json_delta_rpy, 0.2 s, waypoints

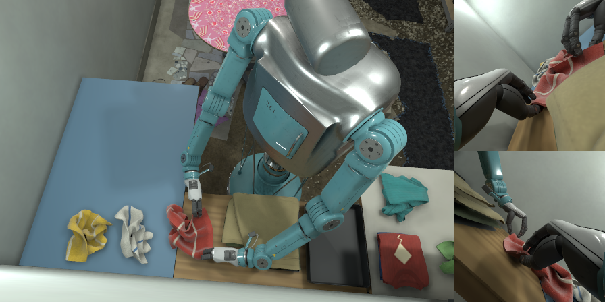R 456 -8 33, 37 60 -71, 38 60 70, 11, tips 15 32 124, 21 59 125, 4 58 126. L 524 147 32, 48 -37 -80, -64 48 -60, 13, tips 16 -31 124, 21 -58 126, 4 -59 125. Base. Camera 532 244 1213, -26 -31 -92, -79 62 2

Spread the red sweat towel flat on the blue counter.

{"right": {"position": {"x": -0.8, "y": -0.6, "z": -1.0}, "grip": 0.02, "thumb": {"thumb_x": 0.0, "thumb_y": 5.0, "thumb_z": 0.0}, "index": {"index_x": 0.0, "index_y": -5.0, "index_z": 0.0}, "middle": {"middle_x": 0.0, "middle_y": -6.0, "middle_z": 0.0}}, "left": {"position": {"x": 0.1, "y": -0.2, "z": -0.4}, "grip": 0.04, "thumb": {"thumb_x": 0.0, "thumb_y": -5.0, "thumb_z": 0.0}, "index": {"index_x": 0.0, "index_y": 6.0, "index_z": 0.0}, "middle": {"middle_x": 0.0, "middle_y": 5.0, "middle_z": 0.0}}, "base": {"forward": 0.0, "left": -0.2, "turn_left": 0.0}}
